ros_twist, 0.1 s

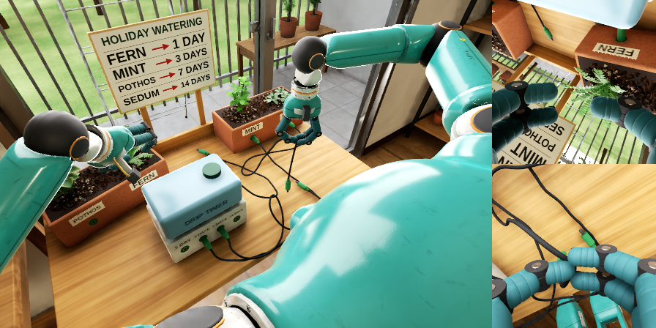R 405 -191 152, 1 0 -100, -48 -88 0, 0, tips 0 -8 130, 12 3 131, -12 4 130. L 518 184 226, 56 -40 -72, 6 89 -45, 26, tips 0 22 130, 12 -21 130, -12 -21 130. Base. Camera 6 221 616, 61 -38 -70, -55 -83 -2

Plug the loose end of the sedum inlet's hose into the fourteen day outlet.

right_twist: {linear: {x: -0.060, y: 0.026, z: 0.012}, angular: {x: -0.05, y: 0.00, z: 0.13}}
right_gripper: {position: 0.000}
right_thumb: {thumb_x: 0.000, thumb_y: 0.000, thumb_z: 0.000}
right_index: {index_x: 0.000, index_y: 0.000, index_z: 0.000}
right_middle: {middle_x: 0.000, middle_y: 0.000, middle_z: 0.000}
left_twist: {linear: {x: 0.000, y: 0.000, z: 0.000}, angular: {x: 0.00, y: 0.00, z: 0.00}}
left_gripper: {position: 0.026}
left_thumb: {thumb_x: 0.000, thumb_y: 0.000, thumb_z: 0.000}
left_index: {index_x: 0.000, index_y: 0.000, index_z: 0.000}
left_middle: {middle_x: 0.000, middle_y: 0.000, middle_z: 0.000}
cmd_vel: {linear: {x: 0.000, y: 0.000}, angular: {z: 0.00}}
